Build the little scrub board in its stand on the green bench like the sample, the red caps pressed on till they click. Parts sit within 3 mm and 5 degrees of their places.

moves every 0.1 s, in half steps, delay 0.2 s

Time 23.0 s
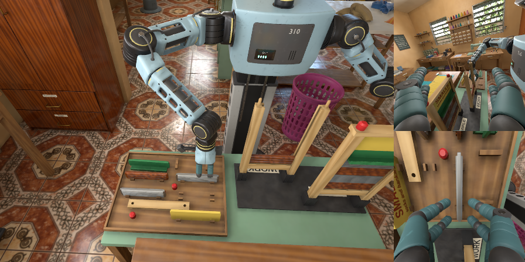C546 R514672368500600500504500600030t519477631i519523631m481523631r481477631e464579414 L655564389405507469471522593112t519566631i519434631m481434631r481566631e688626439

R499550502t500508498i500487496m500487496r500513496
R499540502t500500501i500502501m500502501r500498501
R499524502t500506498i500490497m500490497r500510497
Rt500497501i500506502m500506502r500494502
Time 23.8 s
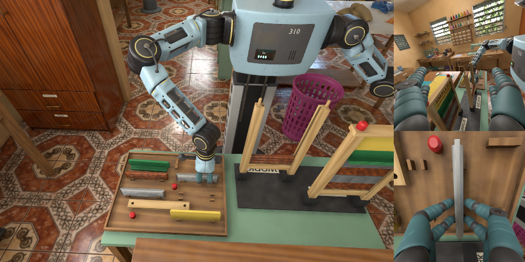C546 R514683368500600500505500600018t519483630i519517631m481517631r481483631e467585410 L655564389405507469471522593112t519566631i519434631m481434631r481566631e688626439

Rt500501500i500498499m500497499r500504499
Rt500511496i500483492m500482492r500519491
Rt500521489i500469480m500469480r500532479
Rt500524486i500464475m500464474r500537474
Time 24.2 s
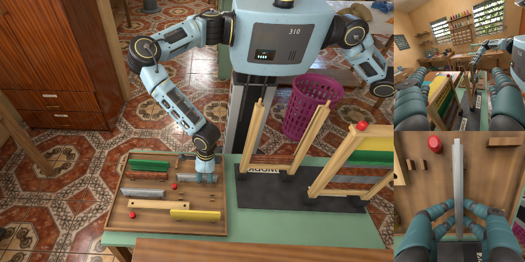C546 R514683368500600500505500600009t519487630i519512629m481512630r481487630e467585410 L655564389405507469471522593112t519566631i519434631m481434631r481566631e688626439

hold
Rt500523487m500465475
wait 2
R499480502
R499460502
R500428500
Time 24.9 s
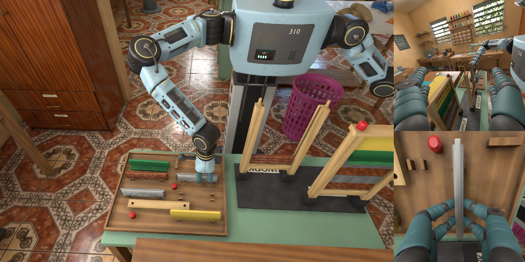C546 R514683368500600500505500600007t519488629i519511629m481511629r481488630e467585410 L655564389405507469471522593112t519566631i519434631m481434631r481566631e688626439

R500404500
R502380499498502499500
R502366499496502499500
R503356497492500498500
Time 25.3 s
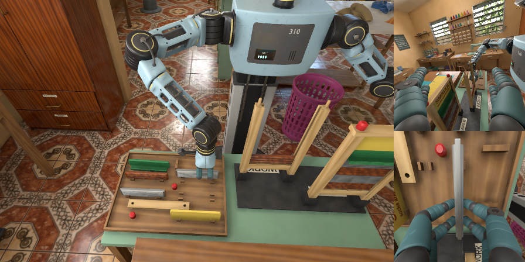C546 R514674368500600500505500600007t519488629i519511629m481511629r481488630e464581413 L655564389405507469471522593112t519566631i519434631m481434631r481566631e688626439

R505352495490500499500
R508352494490500499500
R512352493488500499500e496454522
R515352492484500500500
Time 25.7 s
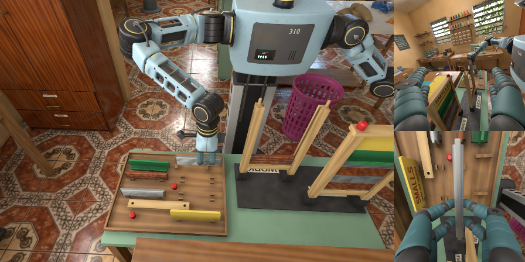C546 R515652367501600496506504600007t519488629i519511629m481511629r481489630e460575419 L655564389405507469471522593112t519566631i519434631m481434631r481566631e688626439

R521352493480500499500
R525352492480500499500
R527354493480500499500
R529354493480500499500e516450502
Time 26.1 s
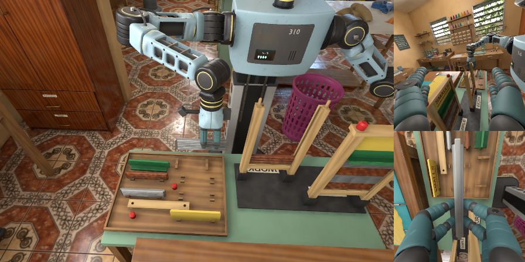C546 R517628365501599487506513599007t519488629i519511629m481511629r481489630e459568423 L655564389405507469471522593112t519566631i519434631m481434631r481566631e688626439

R531356494482500499500e521446500
R537358494482500497500e526444495
R549362497484500498500e537440487
R568374500
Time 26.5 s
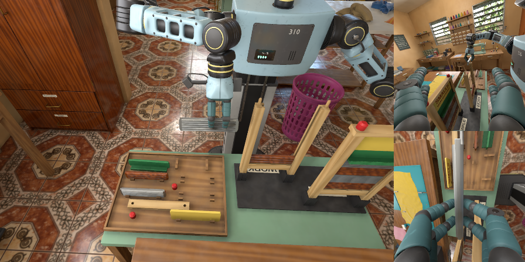C546 R522605363502597476506524597007t519488629i519511629m481511629r481489630e461561424 L655564389405507469471522593112t519566631i519434631m481434631r481566631e688626439

R590392506498500499500
R613420511510500501500
R631446516518500501500
R640470520524498503500
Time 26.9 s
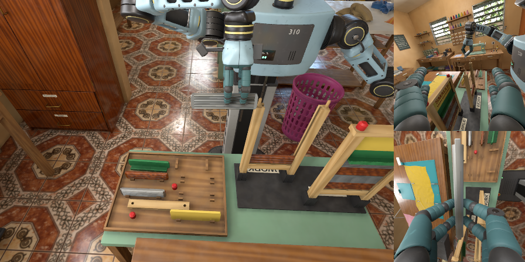C546 R531584362503595470506530595007t519488629i519511629m481511629r481489630e469550421 L655563389405507469471522593112t519566631i519434631m481434631r481566631e688626439

R641488523526498503500e626460442
R631498522529498502500e622472449
R618504522527500501500
R601512524521500500500
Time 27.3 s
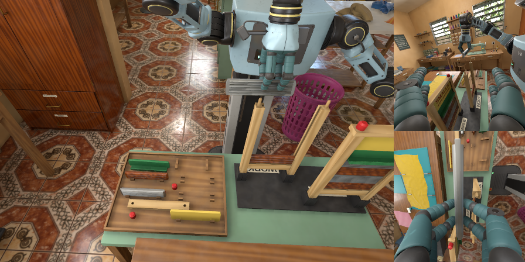C546 R553577365501598482505518598007t519488629i519511629m481511629r481489630e487542410 L655564389405507469471522593112t519566631i519434631m481434631r481566631e688626439

R586522526515500500500
R567526527t500522488m500464474r500536474
R551526527506500500500
R530518519
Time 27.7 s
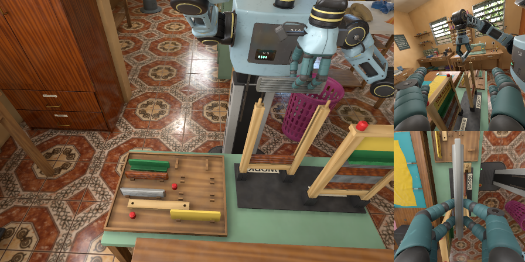C546 R571578368500600495505505600007t519488629i519511629m481511629r481489630e503539404 L655564389405507469471522593112t519566631i519434631m481434631r481566631e688626439

R513510512
hold
hold
hold
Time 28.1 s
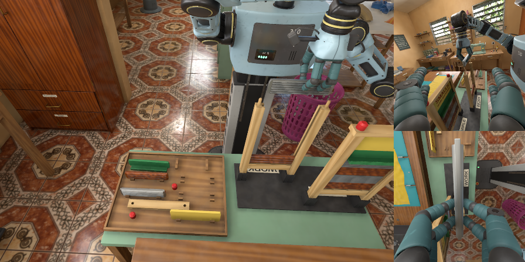C546 R578582371500600497505503600007t519488629i519511629m481511629r481489630e508540403 L655564389405507469471522593112t519566631i519434631m481434631r481566631e688626439

hold
hold
R497514503
R497532503498498499500
R497546503
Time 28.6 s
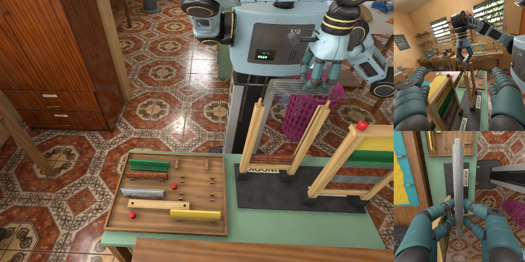C546 R578582372500600498505502600007t519488629i519511629m481511629r481489630e508540403 L655564389405507469471522593112t519566631i519434631m481434631r481566631e688626439

R497550503
R497546503
R497542503
R497550503
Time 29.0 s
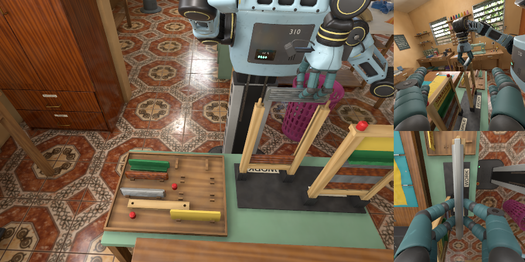C546 R578589372500600497504503600007t519488629i519511629m481511629r481489630e507542402 L655564389405507469471522593112t519566631i519434631m481434631r481566631e688626439

R497564503
R497592503
R497618503
R499636504e501542475
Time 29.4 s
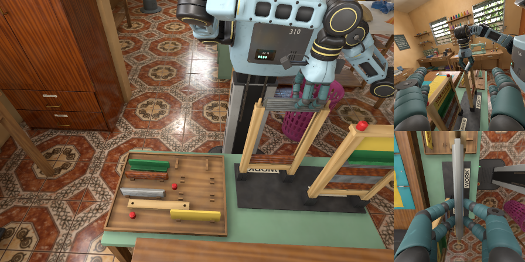C546 R578598372500600497505503600007t519488629i519511629m481511629r481489630e506544400 L655564389405507469471522593112t519566631i519434631m481434631r481566631e688626439

R499644504e505544474
R497646503
R497646503
R497634503
